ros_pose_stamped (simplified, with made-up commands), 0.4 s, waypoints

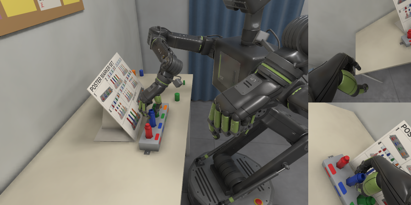R 451 36 103, 1 0 -100, 100 9 1, 19, tips 10 30 124, 25 63 125, 6 66 125, -10 43 56, -22 41 51. L 340 431 301, 0 0 -100, -100 9 0, 27, tips 15 -17 125, 15 -75 125, 6 -44 74, -10 -41 66, -21 -39 59. Base. Camera 544 727 599, -13 -84 -53, -98 20 -8
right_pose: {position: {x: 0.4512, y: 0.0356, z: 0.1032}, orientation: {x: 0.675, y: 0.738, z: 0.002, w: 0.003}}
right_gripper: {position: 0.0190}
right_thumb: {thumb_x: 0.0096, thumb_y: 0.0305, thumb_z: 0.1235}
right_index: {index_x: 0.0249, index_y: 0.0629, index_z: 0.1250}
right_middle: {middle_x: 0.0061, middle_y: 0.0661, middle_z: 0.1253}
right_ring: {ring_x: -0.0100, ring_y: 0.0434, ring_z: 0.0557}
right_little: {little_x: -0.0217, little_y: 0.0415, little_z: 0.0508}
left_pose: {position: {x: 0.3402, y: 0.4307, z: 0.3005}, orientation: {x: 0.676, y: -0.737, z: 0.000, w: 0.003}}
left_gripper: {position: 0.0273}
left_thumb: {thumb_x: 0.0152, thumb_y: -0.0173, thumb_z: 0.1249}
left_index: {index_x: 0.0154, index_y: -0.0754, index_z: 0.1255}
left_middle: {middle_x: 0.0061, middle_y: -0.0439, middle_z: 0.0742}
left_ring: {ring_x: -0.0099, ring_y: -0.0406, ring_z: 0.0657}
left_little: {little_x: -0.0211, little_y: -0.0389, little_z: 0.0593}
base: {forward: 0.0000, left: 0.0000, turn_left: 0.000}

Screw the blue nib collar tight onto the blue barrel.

right_pose: {position: {x: 0.4512, y: 0.0333, z: 0.1099}, orientation: {x: 0.679, y: 0.734, z: -0.001, w: -0.001}}
right_gripper: {position: 0.0290}
right_thumb: {thumb_x: 0.0085, thumb_y: 0.0264, thumb_z: 0.1236}
right_index: {index_x: 0.0254, index_y: 0.0686, index_z: 0.1251}
right_middle: {middle_x: 0.0064, middle_y: 0.0716, middle_z: 0.1255}
right_ring: {ring_x: -0.0104, ring_y: 0.0428, ring_z: 0.0556}
right_little: {little_x: -0.0210, little_y: 0.0407, little_z: 0.0515}
left_pose: {position: {x: 0.3401, y: 0.4304, z: 0.3006}, orientation: {x: 0.676, y: -0.737, z: -0.001, w: 0.002}}
left_thumb: {thumb_x: 0.0153, thumb_y: -0.0174, thumb_z: 0.1249}
left_index: {index_x: 0.0153, index_y: -0.0760, index_z: 0.1254}
left_middle: {middle_x: 0.0060, middle_y: -0.0440, middle_z: 0.0744}
left_ring: {ring_x: -0.0101, ring_y: -0.0406, ring_z: 0.0654}
left_little: {little_x: -0.0208, little_y: -0.0388, little_z: 0.0594}
base: {forward: 0.0000, left: -0.0001, turn_left: 0.000}
